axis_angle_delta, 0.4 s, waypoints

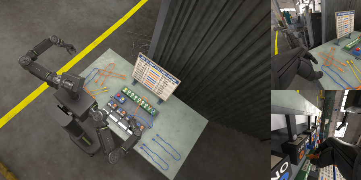R 293 -380 87, 77 18 -61, -17 98 8, 3, tips 11 29 105, 13 50 105, 5 38 53, -9 36 46, -19 36 43. L 373 418 282, -15 -55 -82, -97 26 0, 14, tips 13 -20 105, 13 -58 106, 6 -36 62, -8 -34 55, -18 -33 50. Base. Camera -124 -540 1652, 38 19 -90, 62 -78 10

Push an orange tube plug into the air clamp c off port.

right position: 0.1 -0.3 -1.1; gripper: 0.0; thumb: 0.2 2.0 -0.7; index: 0.4 -1.9 -0.8; middle: 0.0 0.0 0.0; ring: 0.1 0.0 0.0; little: 0.0 0.0 0.0
left position: 0.1 0.0 0.0; rotation: -0.06 -0.22 0.97 0.2; gripper: 1.4; thumb: 0.0 0.0 0.1; index: 0.0 0.0 0.0; middle: 0.0 0.0 0.0; ring: 0.0 0.0 0.0; little: 0.0 0.0 0.0
base: 0.0 0.0 0.1
